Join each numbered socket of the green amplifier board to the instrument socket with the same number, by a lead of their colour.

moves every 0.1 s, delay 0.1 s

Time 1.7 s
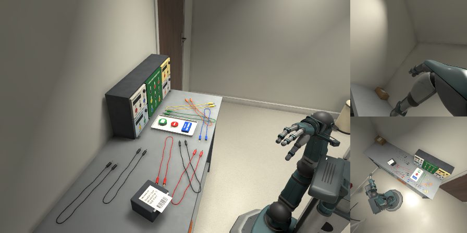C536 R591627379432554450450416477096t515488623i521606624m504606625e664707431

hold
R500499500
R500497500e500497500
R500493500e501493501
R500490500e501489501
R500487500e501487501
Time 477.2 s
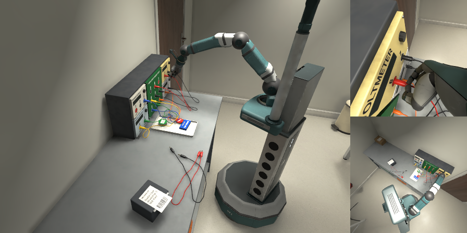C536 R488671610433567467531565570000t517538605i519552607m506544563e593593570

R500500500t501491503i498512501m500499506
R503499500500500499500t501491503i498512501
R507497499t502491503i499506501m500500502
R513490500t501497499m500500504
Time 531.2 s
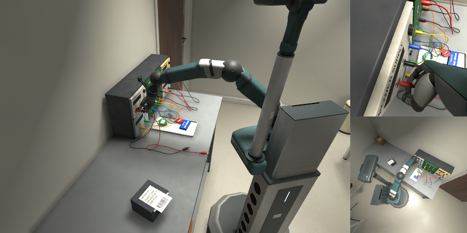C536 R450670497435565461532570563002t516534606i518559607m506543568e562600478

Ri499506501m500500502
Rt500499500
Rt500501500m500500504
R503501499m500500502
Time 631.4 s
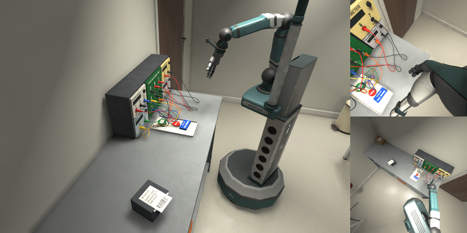C536 R551640563454569444521570569096t515488623i521606624m504606625e658569584

hold
hold
hold
hold
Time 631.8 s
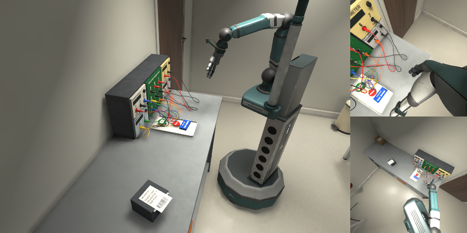C536 R551640563454569444521570569096t515488623i521606624m504606625e658569584

hold
hold
hold
hold
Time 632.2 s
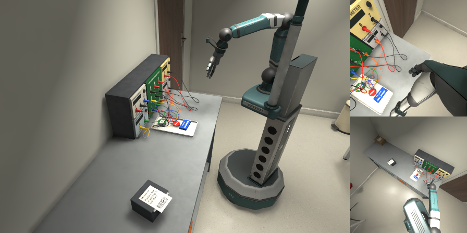C536 R551640563454569444521570569096t515488623i521606624m504606625e658569584

done
